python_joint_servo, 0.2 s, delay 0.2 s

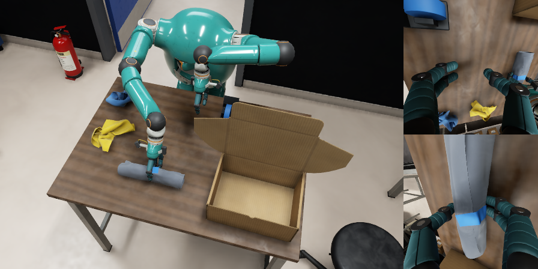R joints 128 25 -92 45 -91 70 50, 736 3 35, 42 -1 -91, -91 -1 -42, 50, tips 0 -34 145, 12 32 147, -12 33 147. L joints 150 70 -90 117 -69 86 76, 455 123 168, 21 1 -98, 98 -1 21, 47, tips 0 33 145, 12 -31 147, -12 -32 147. Torso joints 352. Base. Camera 1329 351 1184, -58 -14 -80, -25 97 1
right.servo_j([2.236, 0.441, -1.599, 0.790, -1.594, 1.214, 0.871])
right.gripper.move(0.050)
right.move_thumb(0.000, -0.034, 0.145)
right.move_index(0.012, 0.032, 0.147)
right.move_middle(-0.012, 0.033, 0.147)
left.servo_j([2.618, 1.224, -1.575, 2.037, -1.204, 1.504, 1.324])
left.gripper.move(0.047)
left.move_thumb(0.000, 0.033, 0.145)
left.move_index(0.012, -0.031, 0.147)
left.move_middle(-0.012, -0.032, 0.147)
torso.move(0.352)
base.move(0.000, 0.000, 0.000)

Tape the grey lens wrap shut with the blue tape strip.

right.servo_j([2.237, 0.441, -1.598, 0.790, -1.594, 1.214, 0.870])
right.gripper.move(0.069)
right.move_thumb(0.000, -0.044, 0.145)
right.move_index(0.012, 0.043, 0.147)
right.move_middle(-0.012, 0.043, 0.147)
left.move_thumb(0.000, 0.033, 0.146)
left.move_middle(-0.012, -0.031, 0.147)
